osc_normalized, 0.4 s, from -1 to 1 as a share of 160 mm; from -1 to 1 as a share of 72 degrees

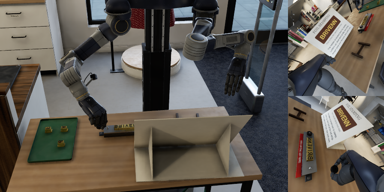R 487 -313 102, 1 0 -100, 63 78 0, 9, tips 16 31 124, 15 66 125, 7 45 63, -11 42 56, -22 42 51. L 318 300 163, 0 0 -100, -86 50 0, 96, tips 15 12 123, 21 -106 124, 4 -106 125, -13 -107 122, -28 -104 102. Base. Camera 1561 -200 927, -84 6 -54, 8 100 -1

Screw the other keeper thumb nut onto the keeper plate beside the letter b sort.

[-0.346, 0.148, -0.141, -0.002, -0.002, 0.242, 1.00, 0.000, 0.000, 0.000, 0.000, 0.000, 0.000, 0.000, 0.000, 0.000, 0.000, 0.000, 0.000, 0.000, 0.000, 0.000, 0.000, 0.000, 0.000, 0.000, 0.000, 0.000, -1.00, 0.000, 0.000, 0.000, 0.000, 0.000, 0.000, 0.000, 0.000, 0.000, 0.000, 0.000, 0.000, 0.000, 0.000, 0.000, 0.000, 0.000, 0.000]
